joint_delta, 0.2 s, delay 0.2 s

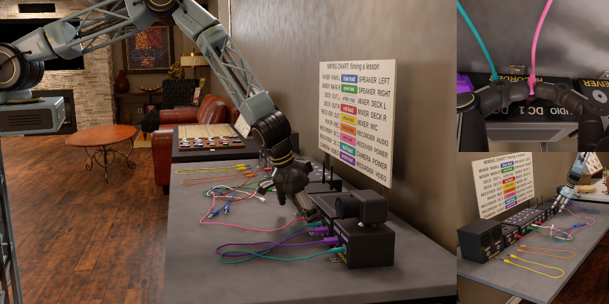R joints 20 65 -16 83 -113 -25 13, 822 -381 44, 39 0 -92, 11 99 5, 4, tips 0 -16 158, 30 126 155, 0 11 161, -30 129 153. Torso joints 642. Camera 285 -1398 469, 29 94 -20, 95 -30 -3

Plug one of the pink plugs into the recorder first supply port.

R498499499501501501502502t500499500i500500500m500501500r500494505
